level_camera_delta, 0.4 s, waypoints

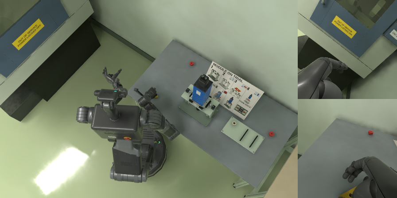R -205 1954 842, -25 93 28, 71 -2 70, 38, tips 15 21 124, 24 73 125, 7 74 125, -10 40 66, -21 39 59. L -455 1742 954, 13 25 96, 99 1 -14, 96, tips 15 12 123, 23 -106 124, 6 -107 125, -10 -40 66, -22 -39 59. Base. Camera 2026, -10 92 37, 99 10 0

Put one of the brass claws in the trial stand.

R458528458474485473501t500499500i500500500m500500500r500500500l500500500 L499500500t500500500i500500500m500500500r500500500l500500500 B500500500
